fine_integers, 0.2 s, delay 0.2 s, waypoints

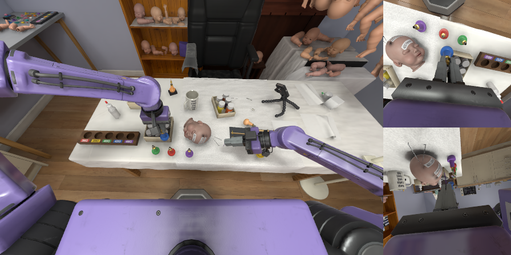R 353 -155 156, 16 85 -50, -98 18 0, 0. L 400 127 188, 0 0 -100, -2 100 0, 10. Base. Head 0 58. Camera 119 0 652, 53 0 -85, 0 -100 0
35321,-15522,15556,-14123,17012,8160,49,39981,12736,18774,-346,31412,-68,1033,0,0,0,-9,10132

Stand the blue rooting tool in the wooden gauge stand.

35415,-444,13934,-14195,17031,8143,0,43696,30972,16104,-20107,24133,37,0,46,0,6,-23,10110
